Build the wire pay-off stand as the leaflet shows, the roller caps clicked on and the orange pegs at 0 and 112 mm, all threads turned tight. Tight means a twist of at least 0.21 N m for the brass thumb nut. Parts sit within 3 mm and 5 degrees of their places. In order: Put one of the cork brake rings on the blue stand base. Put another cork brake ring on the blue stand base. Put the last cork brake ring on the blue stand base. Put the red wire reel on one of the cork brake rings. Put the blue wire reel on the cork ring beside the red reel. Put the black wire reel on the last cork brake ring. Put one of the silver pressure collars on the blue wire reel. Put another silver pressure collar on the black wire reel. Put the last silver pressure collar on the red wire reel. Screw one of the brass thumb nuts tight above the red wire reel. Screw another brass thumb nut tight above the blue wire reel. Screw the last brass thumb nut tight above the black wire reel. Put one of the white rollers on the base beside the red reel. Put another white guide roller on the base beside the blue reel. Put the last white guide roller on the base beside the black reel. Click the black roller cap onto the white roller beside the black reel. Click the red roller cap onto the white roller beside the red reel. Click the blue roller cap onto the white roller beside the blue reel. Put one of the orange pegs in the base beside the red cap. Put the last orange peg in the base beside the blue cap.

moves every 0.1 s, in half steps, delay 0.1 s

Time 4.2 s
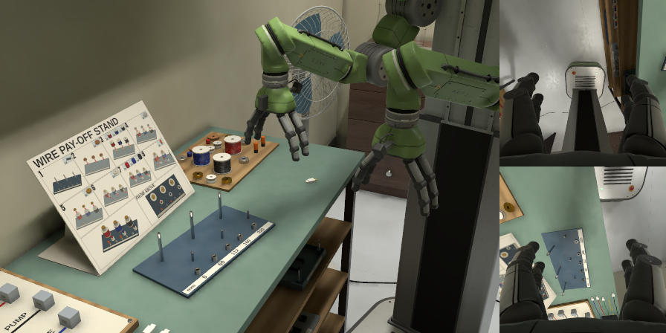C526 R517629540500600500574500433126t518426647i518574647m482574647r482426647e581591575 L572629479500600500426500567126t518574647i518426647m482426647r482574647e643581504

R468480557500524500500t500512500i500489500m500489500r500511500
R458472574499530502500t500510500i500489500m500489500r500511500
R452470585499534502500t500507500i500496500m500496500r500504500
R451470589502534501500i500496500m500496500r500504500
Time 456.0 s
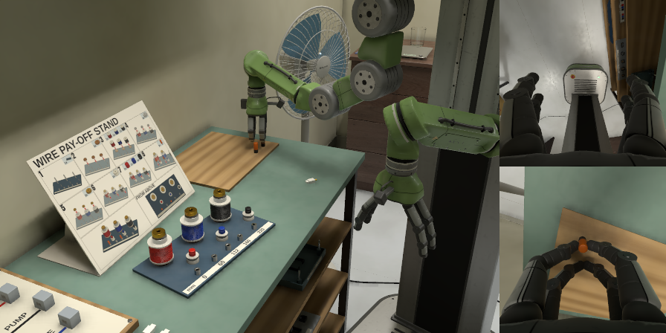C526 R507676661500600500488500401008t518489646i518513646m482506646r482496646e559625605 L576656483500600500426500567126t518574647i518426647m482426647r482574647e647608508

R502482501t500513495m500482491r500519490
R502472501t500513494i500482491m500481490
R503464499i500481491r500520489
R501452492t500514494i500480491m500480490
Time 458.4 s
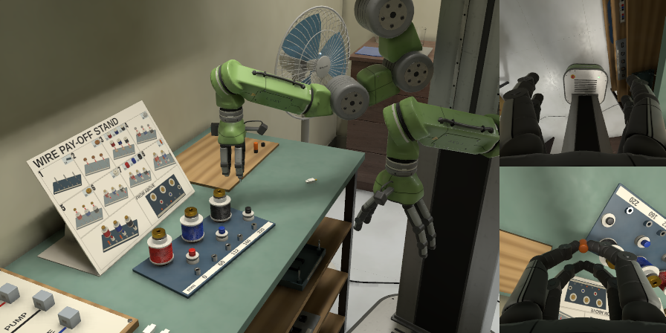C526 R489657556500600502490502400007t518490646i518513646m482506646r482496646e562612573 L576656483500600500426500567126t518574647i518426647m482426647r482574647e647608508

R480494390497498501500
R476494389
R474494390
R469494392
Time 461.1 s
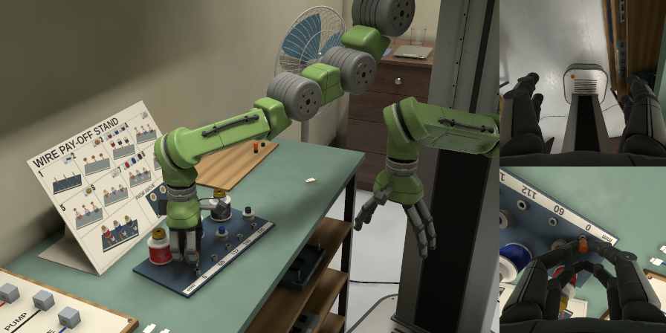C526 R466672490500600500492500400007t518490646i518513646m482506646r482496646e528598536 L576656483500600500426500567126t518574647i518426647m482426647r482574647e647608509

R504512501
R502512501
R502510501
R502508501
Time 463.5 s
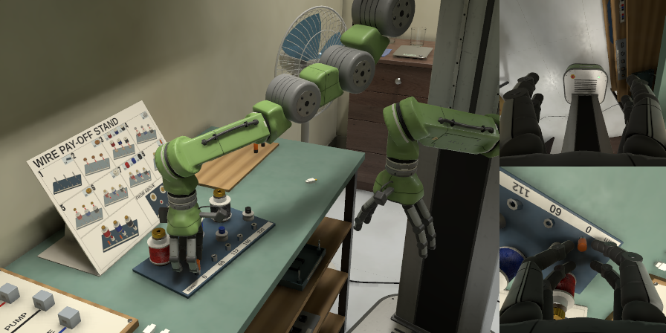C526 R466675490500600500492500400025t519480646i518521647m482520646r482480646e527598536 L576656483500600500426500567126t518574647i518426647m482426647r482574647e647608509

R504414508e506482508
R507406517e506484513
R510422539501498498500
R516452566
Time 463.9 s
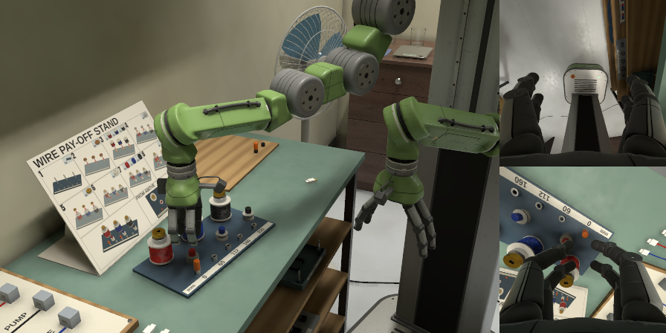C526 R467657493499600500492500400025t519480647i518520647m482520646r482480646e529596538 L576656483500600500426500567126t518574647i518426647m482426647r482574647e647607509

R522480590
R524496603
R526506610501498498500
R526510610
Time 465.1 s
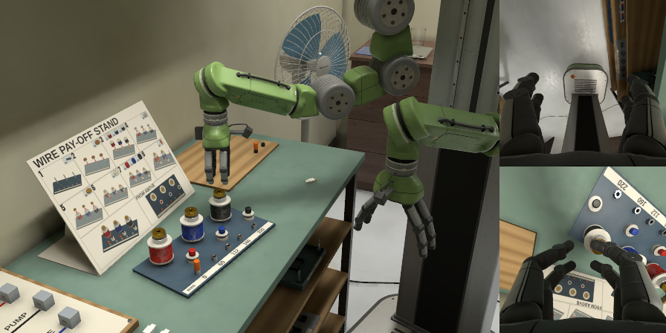C526 R481657558500600499495499400025t519480647i518520647m482520646r482480646e554611572 L576656483500600500426500567126t518574647i518426647m482426647r482574647e647607508

R525508608e526520530
R525508608503498499500
R527508608
R527508608
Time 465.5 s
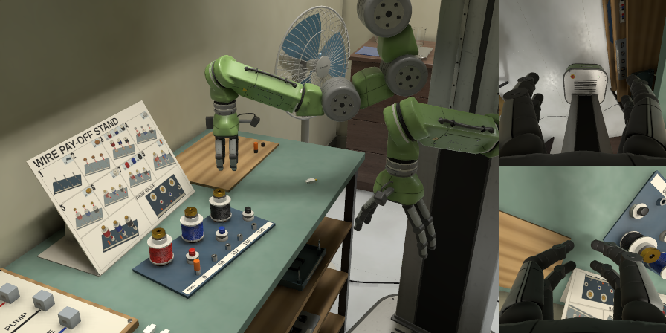C526 R486659581500600499496499400025t519480647i518520647m482520646r482480646e560615579 L576656483500600500426500567126t518574647i518426647m482426647r482574647e647608508

R526508606
R526508606
R527508606500498500500
R527508606
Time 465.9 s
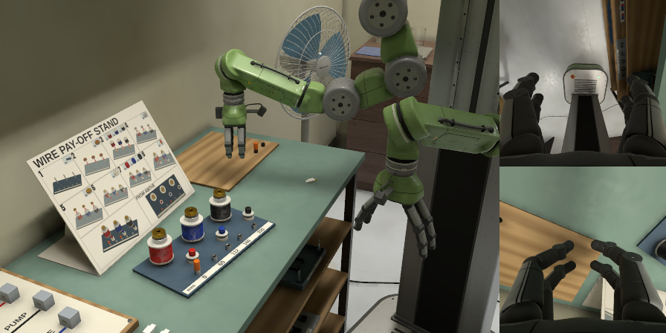C526 R491661604500600499496499400025t519480647i518520647m482520646r482480646e563617584 L576656483500600500426500567126t518574647i518426647m482426647r482574647e647607508

R525508608
R525506608
R526506606
R526506606504498501500e485514539 Le500498500
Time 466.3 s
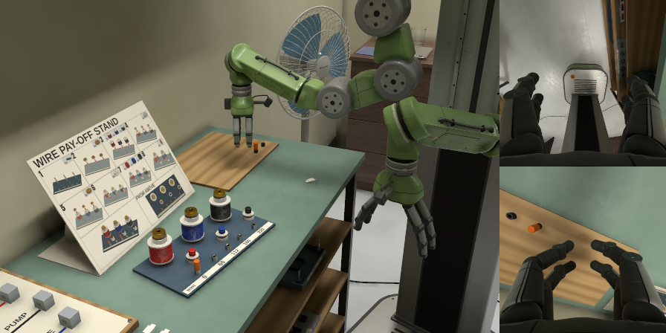C526 R497663630500600498497498400025t519480647i518520647m482520646r482480646e561618592 L576656483500600500426500567126t518574647i518426647m482426647r482574647e647607508

R522508596
R519508580
R515514556
R509520528
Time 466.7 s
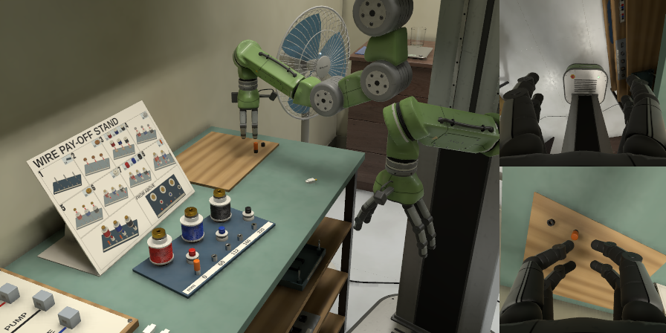C526 R501665647500600499498499400025t519480647i518520647m482520646r482480646e559620599 L576656483500600500426500567126t518574647i518426647m482426647r482574647e647607508

R504518508
R502508501
hold
R501498498500500500500
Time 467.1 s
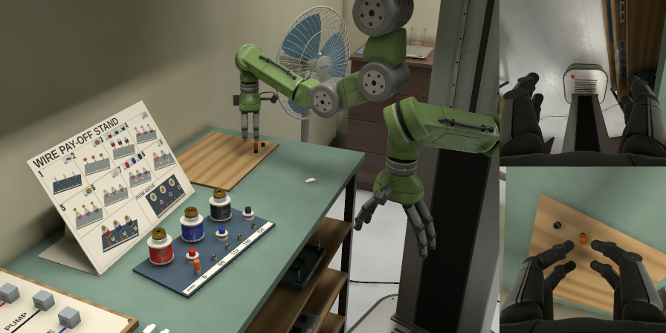C526 R501668649500600500498500400025t519480647i518520647m482520646r482480646e559621600 L576656483500600500426500567126t518574647i518426647m482426647r482574647e647607508

R500498500
hold
hold
hold
R501510498
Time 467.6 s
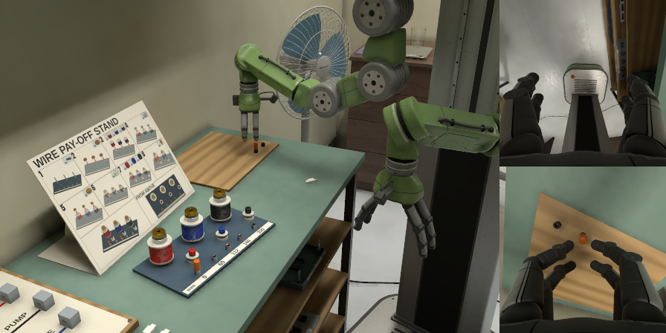C526 R501668649500600500498500400025t519480647i518520647m482520646r482480646e559621600 L576656483500600500426500567126t518574647i518426647m482426647r482574647e647607508

R498522499
R500528500
R502528501
R502522501
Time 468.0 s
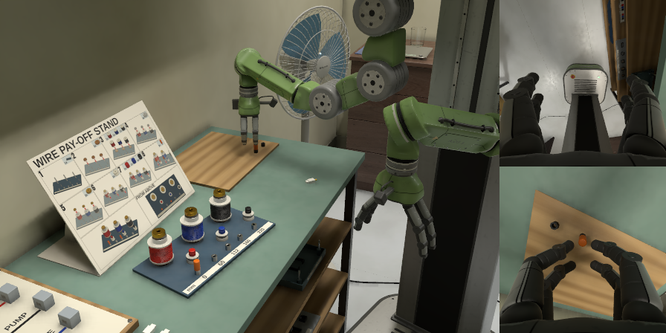C526 R501674649500600500498500400025t519480647i518520647m482520646r482480646e559623600 L576656483500600500426500567126t518574647i518426647m482426647r482574647e647607508

R503514499
R503506499
hold
hold
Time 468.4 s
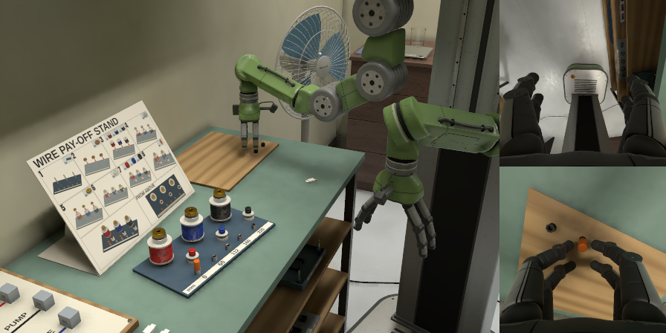C526 R501676649500600500498500400025t519480647i518520647m482520646r482480646e559624600 L576656483500600500426500567126t518574647i518426647m482426647r482574647e647607508

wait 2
Rt500506499i500494499m500496500r500504500
hold
Rt500506500i500495500m500496500r500504500
Rt500504500i500496500m500496500r500504500
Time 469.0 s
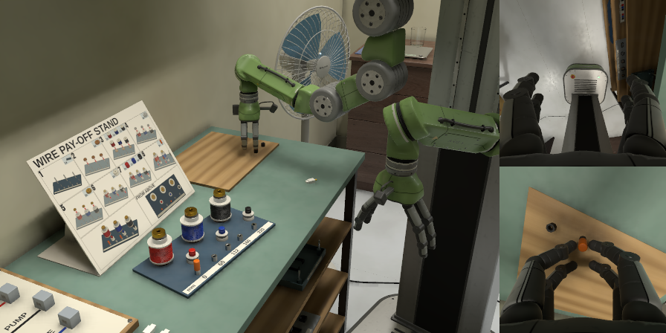C526 R501676649500600500498500400015t519485646i518516646m482517646r482483646e559624600 L576656483500600500426500567126t518574647i518426647m482426647r482574647e647607508

Rt500504500i500496500m500496500r500504500
Rt500501500i500498500m500496500r500504500
Ri500501500m500496500r500505500
Rt500499500m500496500r500505500
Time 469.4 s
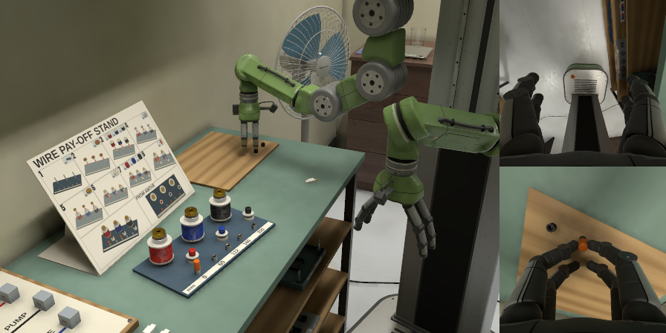C526 R501676649500600500498500400012t519487647i518515647m482513646r482488646e559624600 L576656483500600500426500567126t518574647i518426647m482426647r482574647e647607508

Rm500496500r500505500
Ri500499500m500496500r500505500
Rm500496500r500505500
Rm500495500
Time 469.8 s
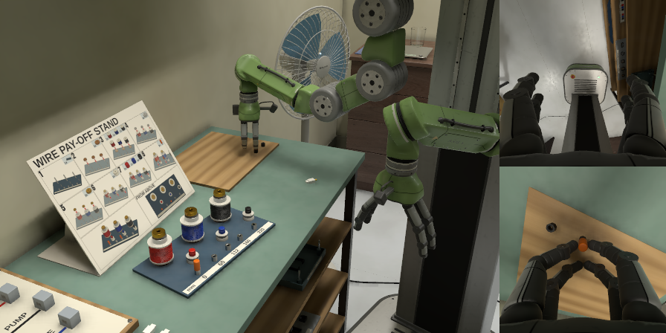C526 R501676649500600500498500400013t519486647i518515647m482508646r482493647e559624600 L576656483500600500426500567126t518574647i518426647m482426647r482574647e647607508

Rt500509496i500488495m500489495r500511494
Rt500518492i500476488m500478487r500522487
Rt500524488i500468482m500470480r500531479
Rt500522489
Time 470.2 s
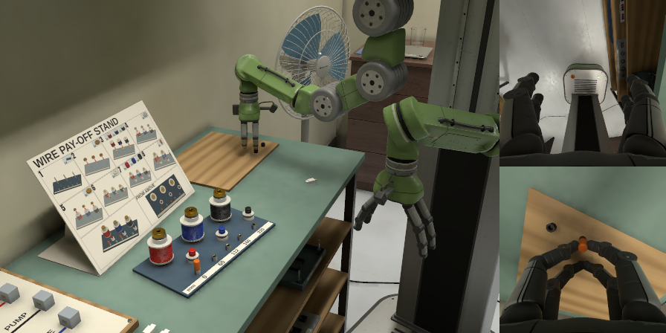C526 R501676649500600500498500400008t519489646i518513646m482506646r482495646e559624600 L576656483500600500426500567126t518574647i518426647m482426647r482574647e647607508

R503492499r500529481
R503482499
R502478494
R501482484
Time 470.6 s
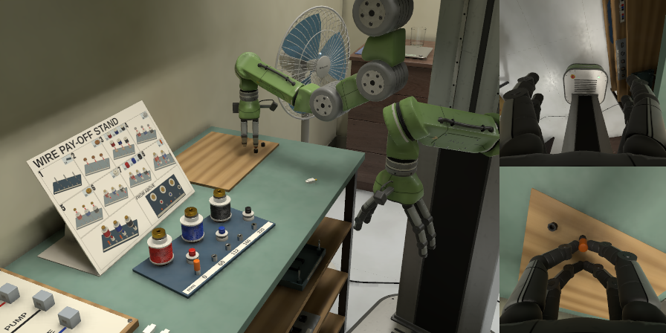C526 R501674649500600500498500400007t519489646i518513646m482505645r482496646e559624600 L576656483500600500426500567126t518574647i518426647m482426647r482574647e647607508

R501486460
R501490429
R500490405
R500490392
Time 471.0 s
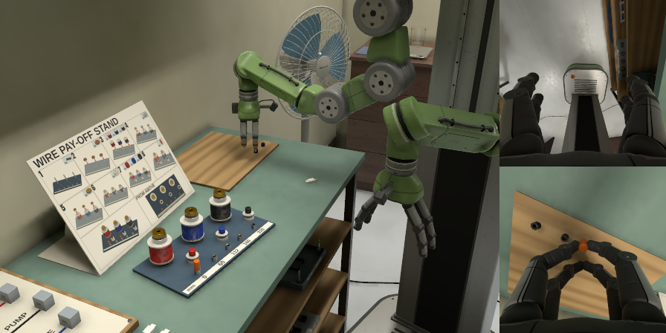C526 R500672638500600500498500400007t519489646i518513646m482505645r482496646e562623595 L576656483500600500426500567126t518574647i518426647m482426647r482574647e647607508

R502490389
R500492386
R500492388
R502492389
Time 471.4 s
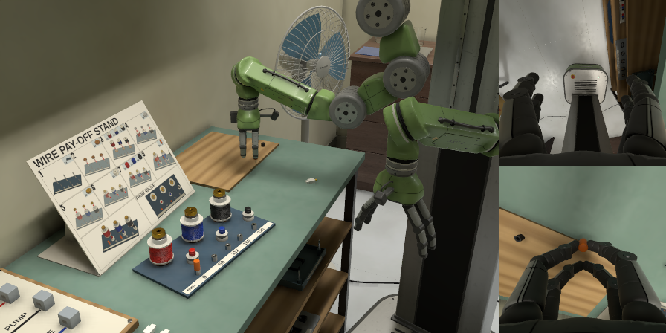C526 R500670613500600501498501400007t519489646i518513646m482505645r482496646e569623585 L576656483500600500426500567126t518574647i518426647m482426647r482574647e647607508

R502490389
R500490386e517494482
R500490386e511496485
R500492388
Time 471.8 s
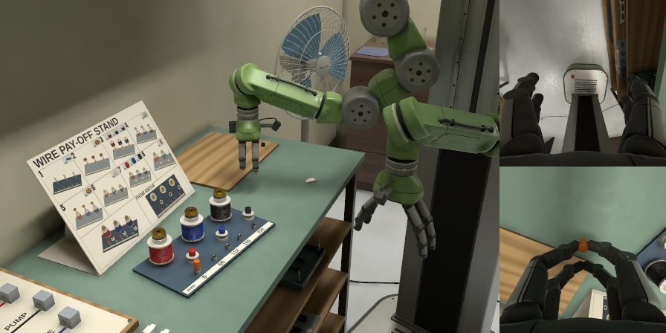C526 R500668589500600501498501400007t519489646i518513646m482505645r482496646e575622580 L576656483500600500426500567126t518574647i518426647m482426647r482574647e647607508

R500490388
R500492386
R498490386
R493490388
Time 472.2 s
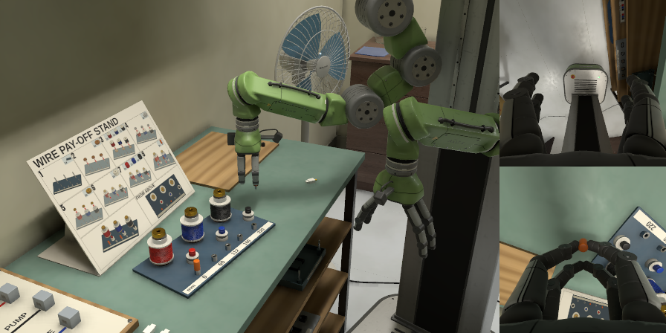C526 R500666565500600501498501400007t519489646i518513646m482505645r482496646e575620577 L576656483500600500426500567126t518574647i518426647m482426647r482574647e647607508

R486490390
R478490391
R469490390
R462490394
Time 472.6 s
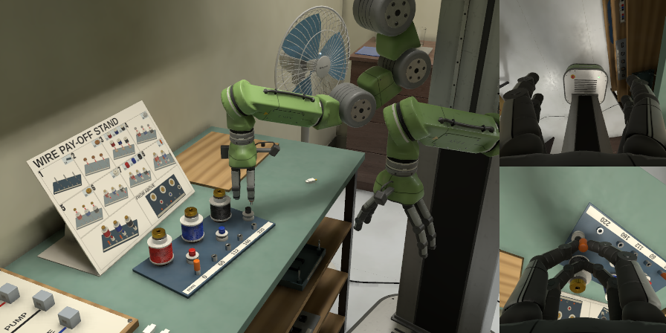C526 R496664541500600501498501400007t519489646i518513646m482505645r482496646e567616572 L576656483500600500426500567126t518574647i518426647m482426647r482574647e647607508

R454488398e434484446
R453490402e433484442 Le498502499
R459498416
R468514439
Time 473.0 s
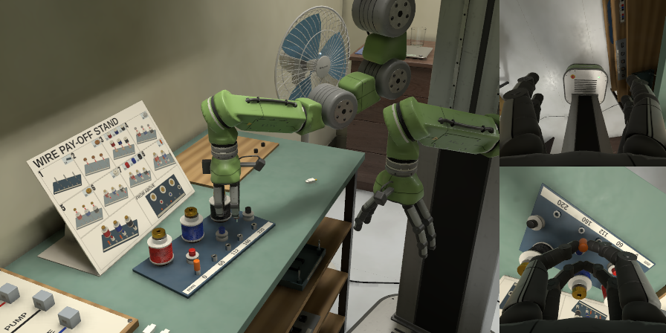C526 R485663518501600501498501400007t519489646i518513646m482505645r482496646e550611558 L576656483500600500426500567126t518574647i518426647m482426647r482574647e647607508

R483526463
R492530485
R499522497
R502510501499502502500
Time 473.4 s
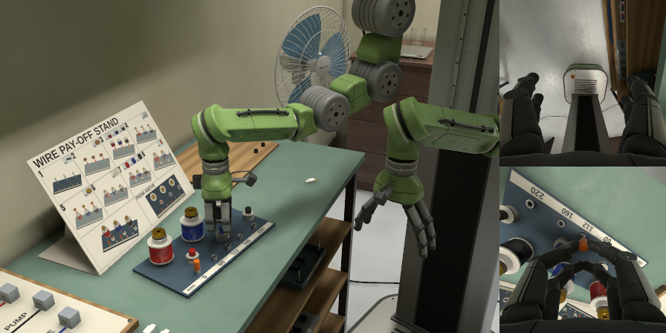C526 R483669513501600500498500400007t519489646i518513646m482505645r482496646e547612555 L576656483500600500426500567126t518574647i518426647m482426647r482574647e647607509

hold
hold
hold
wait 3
R499506504
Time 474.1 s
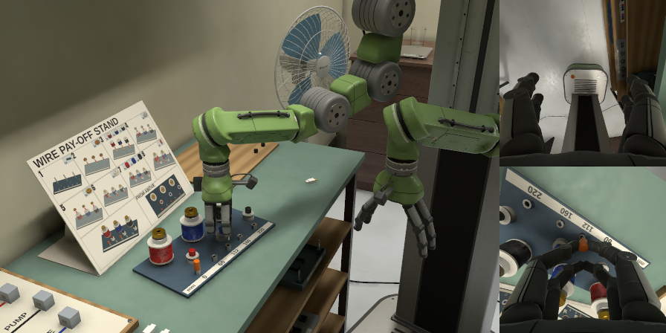C526 R483669513500600500497500400007t519489646i518513646m482505645r482496646e547613555 L576656483500600500426500567126t518574647i518426647m482426647r482574647e647607508

R498514506
R499516504
R502514501
R502512501
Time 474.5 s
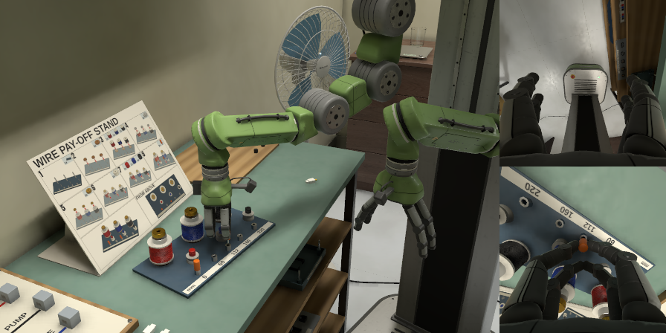C526 R482672513500600500497500400007t519489646i518513646m482505645r482496646e547614555 L576656483500600500426500567126t518574647i518426647m482426647r482574647e647607508

R502510501
R502510501
R502510501
R502510501
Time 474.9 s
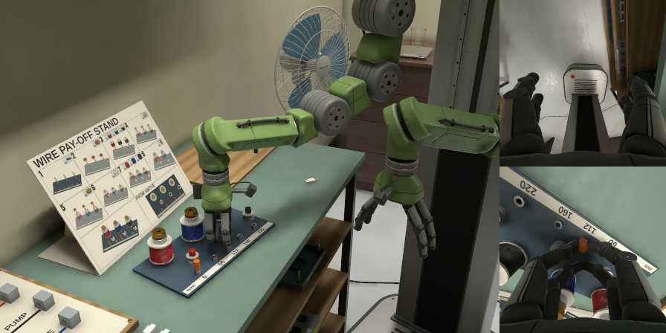C526 R482675513500600500497500400007t519489646i518513646m482505645r482496646e547615555 L576656483500600500426500567126t518574647i518426647m482426647r482574647e647607508

R502508501
R502504501
hold
hold
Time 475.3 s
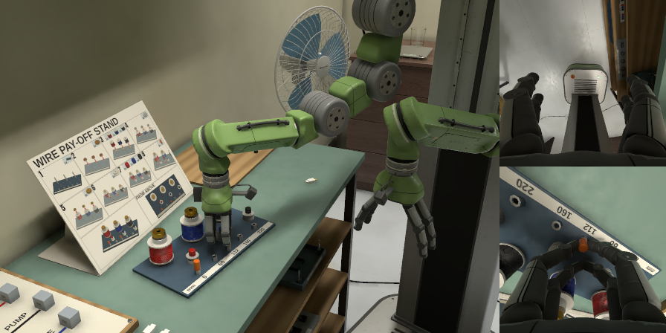C526 R482677513500600500497500400007t519489646i518513646m482505645r482496646e547615555 L576656483500600500426500567126t518574647i518426647m482426647r482574647e647607508

Rt500511495i500484493m500485492r500516492
Rt500499500i500499500m500499500r500501500
Ri500501500m500501500r500499500
Rt500499500i500501500m500501500r500499500
Rt500499500i500502500m500501499r500498499
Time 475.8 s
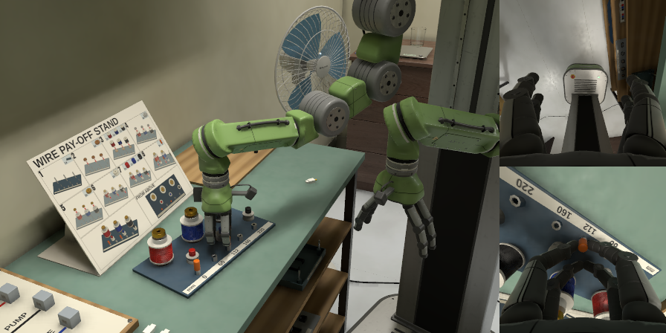C526 R482677513500600500497500400011t519487646i518514646m482507646r482494646e547615555 L576656483500600500426500567126t518574647i518426647m482426647r482574647e647607508

Rt500498500i500502500m500502500
Rt500492500i500508500m500511500r500488500
hold
Rt500496500i500504500m500509500r500490501
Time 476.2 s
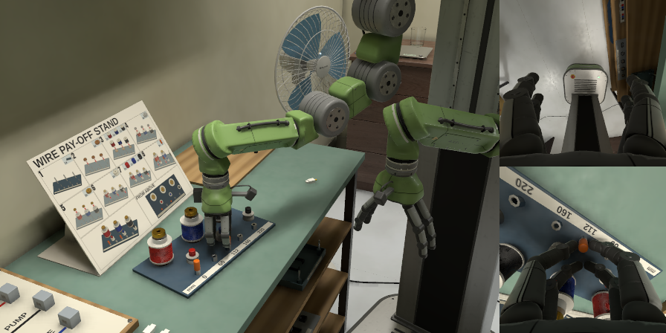C526 R482677513500600500497500400017t519484646i518518646m482510646r482491646e547616555 L576656483500600500426500567126t518574647i518426647m482426647r482574647e647607508

Ri500499500
R502494501
R502486501
R502470501r500499500
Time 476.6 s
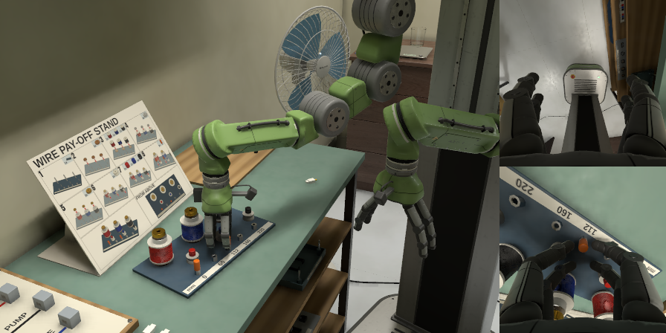C526 R482677513500600500497500400025t519480646i518521646m482519646r482481647e547615555 L576656483500600500426500567126t518574647i518426647m482426647r482574647e647607508

R502450501
R502444501
R504456501
R504472501
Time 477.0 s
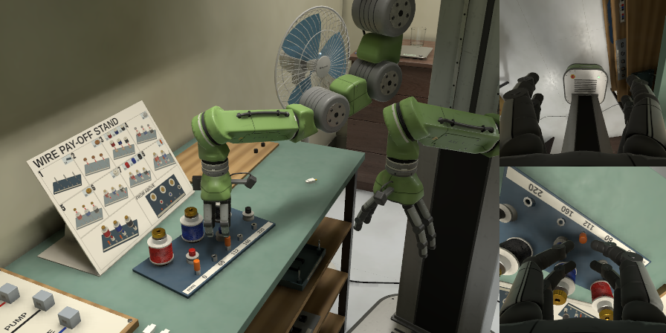C526 R482668513500600500497500400024t519480646i518520646m482519646r482480647e547612555 L576656483500600500426500567126t518574647i518426647m482426647r482574647e647607508

hold
hold
hold
R496484492500506500500t500494500i500506500m500507500r500494500
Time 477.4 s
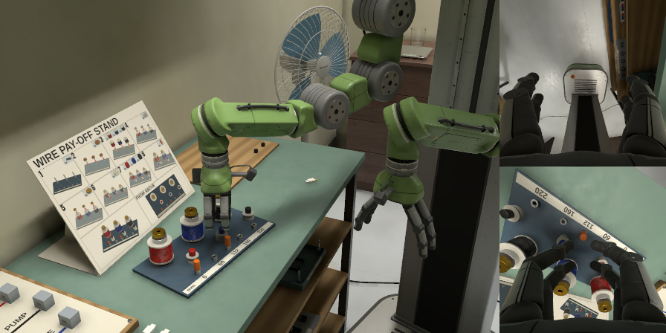C526 R482664513500600500497500400024t519480646i518520646m482519646r482480647e547611555 L576656483500600500426500567126t518574647i518426647m482426647r482574647e647607508

R491468484500516500500t500488500i500512500m500512500r500488500
R485452476500524500500t500484500i500516500m500517500r500484500
R482442471500530500500t500482500i500518500m500518500r500482500
R482436466500532500500t500482500i500519500m500519500r500481500
